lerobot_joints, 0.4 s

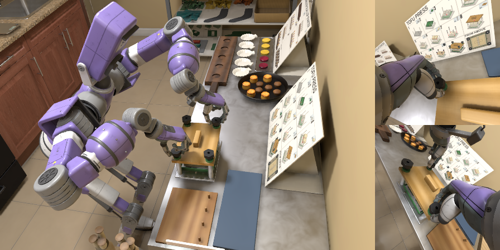R joints 145 71 -94 136 -94 67 -142, 427 -163 133, 0 0 -100, 85 52 0, 31, tips 15 22 124, 24 69 126, 6 68 125, -10 40 66. L joints 151 16 -107 102 81 -90 111, 538 17 133, 0 0 -100, -88 -48 0, 31, tips 15 -23 124, 24 -69 126, 6 -69 126, -10 -40 66. Torso joints 333. Base. Camera 727 -914 936, -24 72 -65, 97 23 -10
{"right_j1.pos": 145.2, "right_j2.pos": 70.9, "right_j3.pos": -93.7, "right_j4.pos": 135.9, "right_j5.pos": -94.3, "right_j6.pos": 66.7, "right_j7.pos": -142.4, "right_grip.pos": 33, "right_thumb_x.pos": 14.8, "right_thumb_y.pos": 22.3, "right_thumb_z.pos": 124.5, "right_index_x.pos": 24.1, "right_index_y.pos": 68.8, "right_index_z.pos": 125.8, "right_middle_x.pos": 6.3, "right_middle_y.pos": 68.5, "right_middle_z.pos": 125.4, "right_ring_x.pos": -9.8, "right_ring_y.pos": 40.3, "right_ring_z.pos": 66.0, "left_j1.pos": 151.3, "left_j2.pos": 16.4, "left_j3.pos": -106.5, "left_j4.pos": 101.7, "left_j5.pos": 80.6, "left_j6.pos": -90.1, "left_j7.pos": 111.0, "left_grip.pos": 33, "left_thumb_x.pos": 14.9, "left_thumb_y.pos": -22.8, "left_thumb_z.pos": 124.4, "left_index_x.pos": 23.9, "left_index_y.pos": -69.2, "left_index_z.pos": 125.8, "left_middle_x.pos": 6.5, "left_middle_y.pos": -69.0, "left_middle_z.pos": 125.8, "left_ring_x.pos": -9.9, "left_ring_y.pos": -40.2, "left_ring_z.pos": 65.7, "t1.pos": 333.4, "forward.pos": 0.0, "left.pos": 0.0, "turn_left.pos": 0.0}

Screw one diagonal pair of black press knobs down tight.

{"right_j1.pos": 147.9, "right_j2.pos": 66.6, "right_j3.pos": -95.8, "right_j4.pos": 139.8, "right_j5.pos": -103.0, "right_j6.pos": 75.7, "right_j7.pos": -117.1, "right_grip.pos": 15, "right_thumb_x.pos": 16.6, "right_thumb_y.pos": 41.2, "right_thumb_z.pos": 119.7, "right_index_x.pos": 22.1, "right_index_y.pos": 58.8, "right_index_z.pos": 122.9, "right_middle_x.pos": 5.9, "right_middle_y.pos": 60.2, "right_middle_z.pos": 122.1, "right_ring_x.pos": -9.8, "right_ring_y.pos": 40.3, "right_ring_z.pos": 61.9, "left_j1.pos": 150.9, "left_j2.pos": 22.1, "left_j3.pos": -106.0, "left_j4.pos": 106.8, "left_j5.pos": 76.5, "left_j6.pos": -81.4, "left_j7.pos": 97.6, "left_grip.pos": 15, "left_thumb_x.pos": 16.0, "left_thumb_y.pos": -41.2, "left_thumb_z.pos": 119.8, "left_index_x.pos": 22.7, "left_index_y.pos": -58.9, "left_index_z.pos": 123.3, "left_middle_x.pos": 5.5, "left_middle_y.pos": -60.4, "left_middle_z.pos": 122.6, "left_ring_x.pos": -9.9, "left_ring_y.pos": -40.2, "left_ring_z.pos": 62.7, "t1.pos": 334.8, "forward.pos": 0.0, "left.pos": 0.1, "turn_left.pos": 0.0}
